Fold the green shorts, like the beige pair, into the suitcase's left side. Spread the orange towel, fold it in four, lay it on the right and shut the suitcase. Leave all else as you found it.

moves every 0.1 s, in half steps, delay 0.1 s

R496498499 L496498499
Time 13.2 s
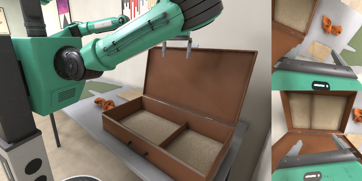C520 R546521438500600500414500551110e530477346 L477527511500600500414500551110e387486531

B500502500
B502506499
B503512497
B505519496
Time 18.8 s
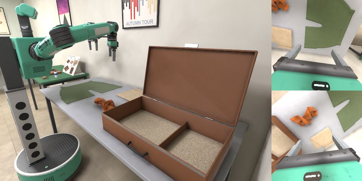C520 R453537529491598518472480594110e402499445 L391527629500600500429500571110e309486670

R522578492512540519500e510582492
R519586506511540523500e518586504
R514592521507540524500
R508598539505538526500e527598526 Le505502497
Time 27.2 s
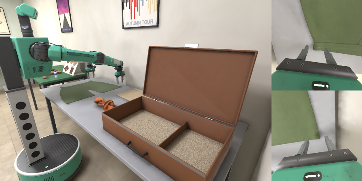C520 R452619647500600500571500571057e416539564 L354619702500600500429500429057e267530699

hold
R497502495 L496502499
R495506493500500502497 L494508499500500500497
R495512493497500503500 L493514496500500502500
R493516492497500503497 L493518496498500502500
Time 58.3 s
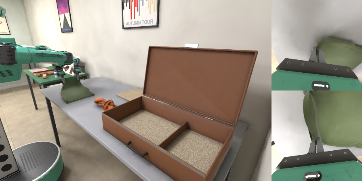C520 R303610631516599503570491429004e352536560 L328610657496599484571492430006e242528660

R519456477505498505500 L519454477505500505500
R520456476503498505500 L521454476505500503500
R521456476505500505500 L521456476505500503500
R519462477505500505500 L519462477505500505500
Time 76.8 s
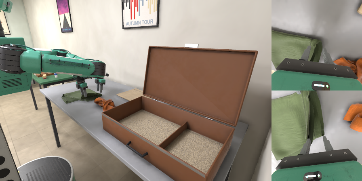C520 R381616550504599512571506430044e435541473 L408617577487599495570506429043e327533587

R463440511491500496504 L473438521493498492504
R465448513493502496500 L473448523495498495500
R462456514493502496504e475470542 L472454525495500495504
R460460516494500499500 L470460524497500495500
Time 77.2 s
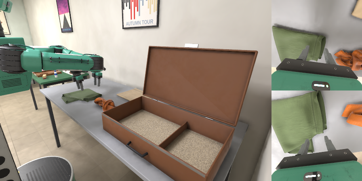C520 R373602553508599506570498429058e429533484 L402603582493599490571498429058e315525597

R455462517494500499504 L465460529497500495504
R453464519494500499500 L462462533497500497500
R448466522495500497503 L462464535497500497504
R446468523495500497500 L460468536497500495500e454484523
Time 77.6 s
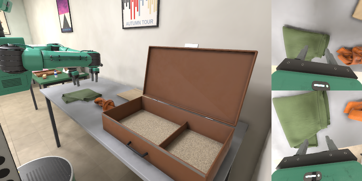C520 R365595557509600502570494429062e424529491 L395595588496599488571495429061e307522601

R448472524494500499503 L460472536497500495503e455486521
R453478521496500499500e475494521 L462476535497500497500e460492516
R462484516498500500500 L470482526498500498500
R471490512497500497500 L479488520498498498500
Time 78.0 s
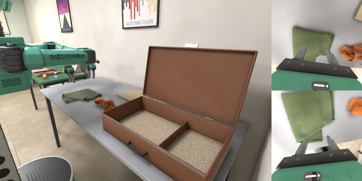C520 R354589563511599498570491429068e414527500 L387590596499599486570491430068e296518606

R480492506 L487492512
R489496502500500500500 L493496505500500500500
hold
hold
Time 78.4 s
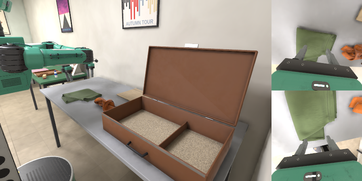C520 R349588565512599496570489430068e410526504 L384588600500599485571489430068e292518607

hold
hold
hold
R501498496 L501496494
hold
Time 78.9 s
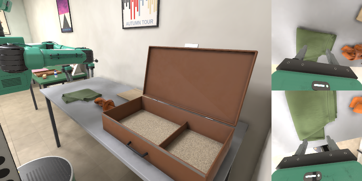C520 R349588565512599496570489430068e410526504 L384588600500599485571489430068e292518607

hold
hold
hold
B500503500
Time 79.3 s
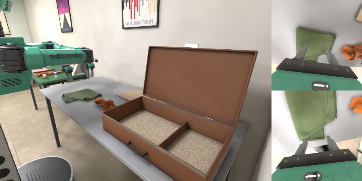C520 R349588565512599496570489430068e410526503 L384588600500599485571489430068e292518607

B500515500
B500531501
B500544501
B500548501
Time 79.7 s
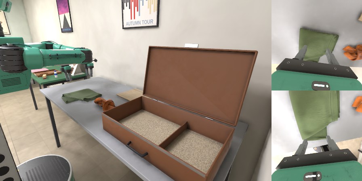C520 R344588570511599497570490430068e405526508 L379588605500599486571490430068e288518612

B500544501
B500532501
L509496488 B500516500
hold
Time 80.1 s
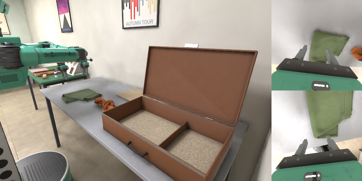C520 R330588584512599496570488430068e392526521 L364588619501599485571489431068e274518625

hold
hold
hold
hold
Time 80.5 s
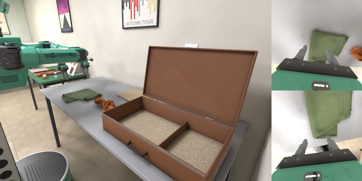C520 R331588583511599496570489430068e392526522 L366588617500599485571489430068e274518625

hold
hold
hold
hold
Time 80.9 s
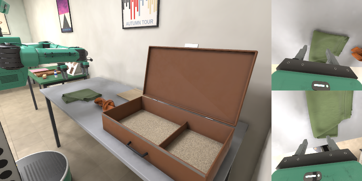C520 R331588583512599496570489430068e392526522 L366588618500599485571489430068e274518625

R498508498 L498506498500500498500
R497518495498500500500 L497518495
R495528493496502499500 L497530493501500496500
R496536491496502499497 L497538493501502494500
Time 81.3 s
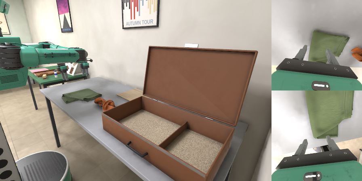C520 R331592582512599494570488430068e391528522 L365592617502599485571488430068e273520625

R496546489497502497500 L497544493499502494500
R494550489497502497500 L498548491499502494497
R494550491496502499500 L498552491500502492500
R495552493496502499500 L499552494502500492500
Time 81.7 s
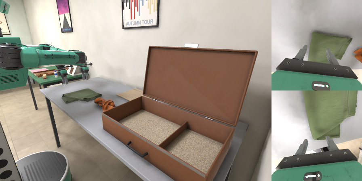C520 R330602581513599491569485429065e389534523 L365603616507599485569484429065e271526626

R497550493497502497500 L499550494502500492500
R497550493497502497500 L502550492500502492500
R499550494496502499500 L502550492500502492500
R499552494494502499500 L503550495502500492500
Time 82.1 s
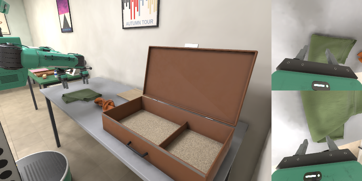C520 R329614580514598488567481429065e386540524 L365614615512598485567481429065e270532625

R499552494 L503550495501500494500
R499550496 L503550495
R503542497 L503542495
R505536495 L503536495
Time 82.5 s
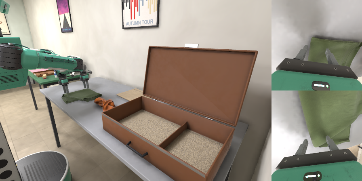C520 R329624580515598486567479429065e383545524 L366624615514598485567479428065e270537625

R503528495 L501528494
R501520494 L501520496
R501510496 L500508498
hold
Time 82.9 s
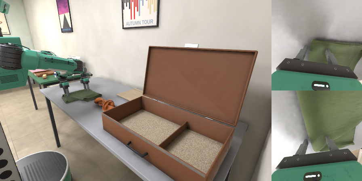C520 R330629579514598486567480428065e383548523 L366629615514598486567480428065e272541623

hold
R501504494498500498493 L501500496498500498493
R504504493497500497487 L503500495498500498486
L504502493
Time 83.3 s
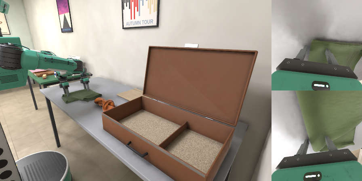C520 R330629579515598486567479429052e383548523 L366630614515598485567479429051e272541623

R506502493498500498493 L504500493500502500494
R508502491 L504500491498502498500
R506500491498500498493 L506498493498500498493e504496499
R506500491 L504498493e509500498
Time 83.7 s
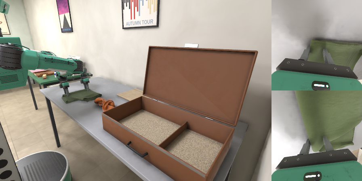C520 R331630578516598485567478429039e383548523 L367630613516597484566478428039e273541623

R504498493498500498494 L504496493498500500493e507502497
R506498493 L504496493498500498500
R503496495498500498493 L503496495498500498494
R504498493 L503496495
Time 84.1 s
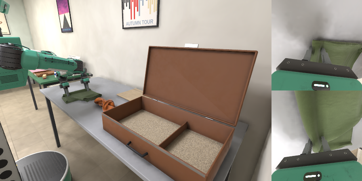C520 R332629577517597484566476429027e383548523 L368629612517597483566476429027e273541623

R503498495498500500493 L503498495500500500493
R503498495 L503498495
R504498493500500500493 L503498495498500498493
R504498493 L504496493
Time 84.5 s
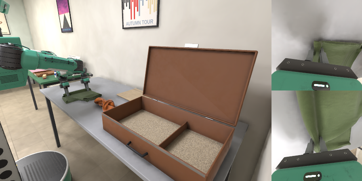C520 R332629576517597483566476429015e384547522 L369629612517597482566475429015e273541623

R504498493498500498492 L504496493500500498492
R504498493498500498492 L503496495500500500492
R504502493498500500495 L501500494498500500495
R501504494500500500495 L501500496500500500495
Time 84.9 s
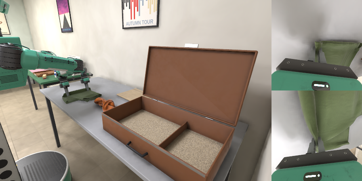C520 R333628576519597482566474429008e384547522 L369628611518597482565474429010e273541623

L500502498500500500495
hold
hold
L500502498
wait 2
R501498496 L501494496502500500500
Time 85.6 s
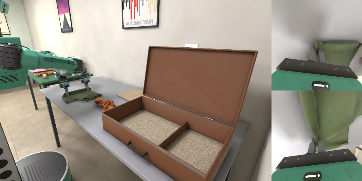C520 R333628576519597482566474429008e384547523 L369628611518597481565474429009e273541623

R503488495502500502500 L503484495
R506476491503500505500 L506472493503500503500
R508464490 L508462491503500503500
R509456486503500503500 L509454488503500505500
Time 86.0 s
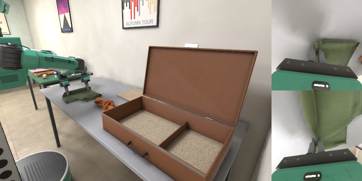C520 R334623575517597484566476429008e388544521 L371623610517597483566476429008e274538623

R510452484503500505500 L509452486505500505500
R514452484505500505500 L512450484505500505500
R514454484505500505500 L514452484505500505500
R514454484505502505500 L514454483507500506500
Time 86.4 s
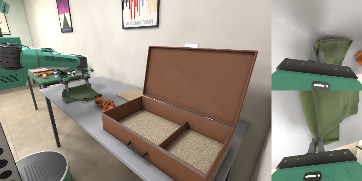C520 R336615572514598487567481428008e393540518 L373615608514598486567480428008e276533623

R514454483505500507500 L514454483507500506500
R514456481507500508500 L514454481507500506500
R517456479507500506500 L516454481507500508500
R519456479505500505500 L517456479505500507500
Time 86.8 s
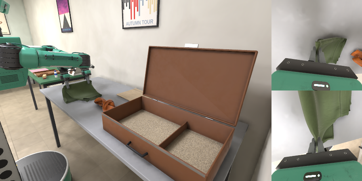C520 R340605569510599491568487427008e400536513 L376605604510599491567487427008e281527622

R519456479505500507500 L519456479505500505500
R516462481505500507500 L516462481505500505500
R514470483505500505500 L514468483505500505500
R511476486503500503500 L511474486505500503500
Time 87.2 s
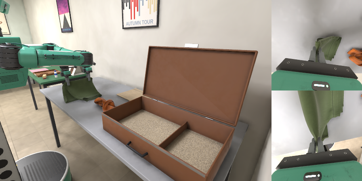C520 R344596565505600495568493427008e409531505 L380596600505600495568493427008e288521619

R506482489 L508482490
R503490495 L504490493
hold
R498498498
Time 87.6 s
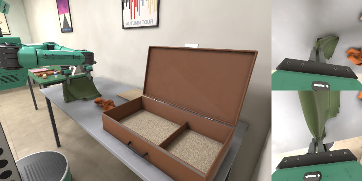C520 R345594564504600496568494427008e410530504 L381594599504600496568495427008e290520619

hold
R498498498502500502500
hold
hold
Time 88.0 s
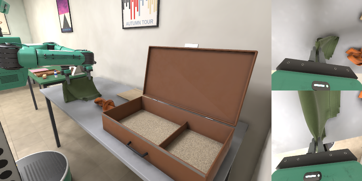C520 R345594563503600496568495427008e410530503 L381594599504600496568494427008e290520619

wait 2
R501496496 L498496498
R503490495 L501488494502500502500
R506480491 L506478491
R511468486502500500500 L511468486502500502500
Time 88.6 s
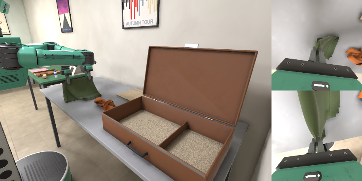C520 R345593563503600496568495427008e411530503 L382593599503600497568495427008e290519618

R514460483503500503500 L514458483502500502500
R514452483503500505500 L514450481503500503500
R514446483503500505500 L514446483503500503500e524470485
R512444484 L512444484503500503500e526466483
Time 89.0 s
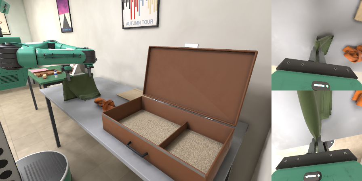C520 R349583560501600499568499427008e416525497 L385583595501600499568498427008e295513616

R511444486502500502500 L511442486503500503500
R509442488 L508440490
R506444489 L506444489
R506448493 L506448493
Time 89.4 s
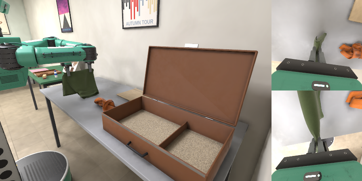C520 R351571557500600500568500427008e418518494 L388571593500600500568500427008e297506613

R504456493 L504454493
R501466494 L501464494
R501474496 L499474496
R498486498 L498486498
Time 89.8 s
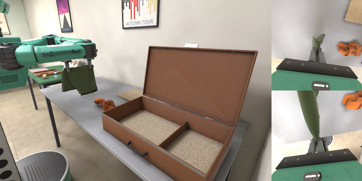C520 R352563556500600500569500427008e418515493 L388563592500600500568500427008e298503613

hold
R498498500
hold
hold
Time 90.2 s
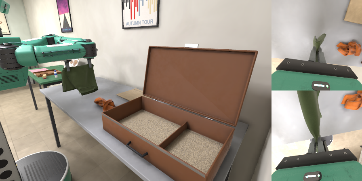C520 R352563556500600500569500427008e418514493 L388563592500600500568500427008e298503612

hold
R496498499
L496496499
R496498499
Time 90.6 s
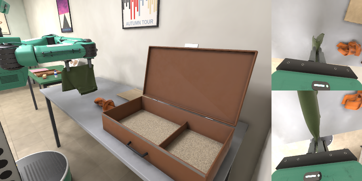C520 R352563556500600500569500427008e418514493 L388563592500600500568500427008e298503613

hold
hold
hold
hold
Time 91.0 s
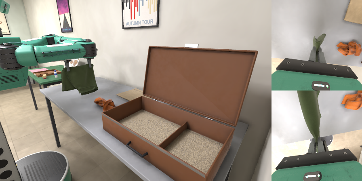C520 R352563556500600500569500427008e418514493 L388563592500600500568500427008e298503613

hold
hold
hold
hold
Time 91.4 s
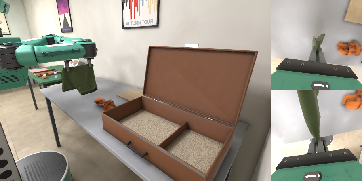C520 R352563556500600500569500427008e418514493 L388563592500600500568500427008e298503613

hold
hold
hold
hold
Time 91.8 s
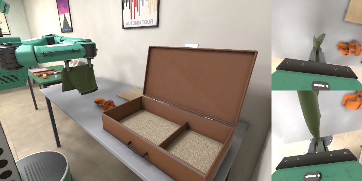C520 R352563556500600500569500427008e418514493 L388563592500600500568500427008e298503613

hold
hold
hold
hold
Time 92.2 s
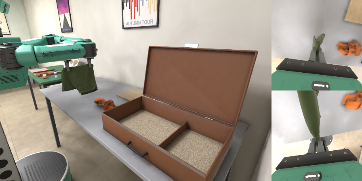C520 R352563556500600500569500427008e418514493 L388563592500600500568500427008e298503613

hold
hold
hold
hold
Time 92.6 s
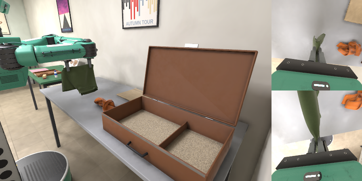C520 R352563556500600500569500427008e418514493 L388563592500600500568500427008e298503613

hold
hold
hold
hold
R505494495502496500500 L500494502500496500500
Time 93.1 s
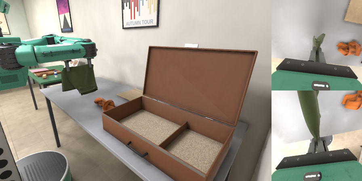C520 R352563556500600500569500427008e418514493 L388563592500600500568500427008e298503613

R514492493502490500500 L500490508500490500500
R526488491500484500500 L504486511500482500500
R533484491500478500500 L505484515500478500500
R539482490500474500500 L504482517500474500500
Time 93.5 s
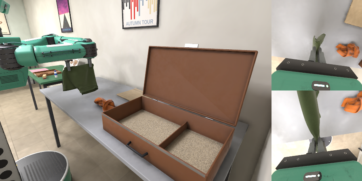C520 R356561555500600500575500434008e421514489 L389561594500600500575500434008e298502612

R545482489500470500500 L502480519500470500500
R547480492500470500500 L502480519502470500500
R547478492500470500500 L503480517502470500500
R548480494500470500500 L501480516500470498500
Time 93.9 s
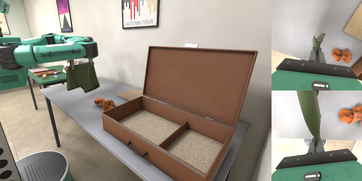C520 R365558554500600500586500449008e423513483 L390558598500600500586500449008e298500612

R550480494500470500500 L501478516500470498500
R548480496500470500500 L499478514500470500500
R549480498500470500500 L499480512500470500500
R551480501500470500500 L500480510500470500500
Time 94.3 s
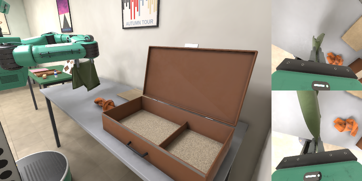C520 R376554553500600500595500469008e426512477 L390554602500600500595500469008e298498612

R549480500500470498500 L498480510500470500500
R549480500500470498500 L498480508500470500500
R551480503500470500500 L496478507500470500500
R552480507500470500500 L497478503500470500500
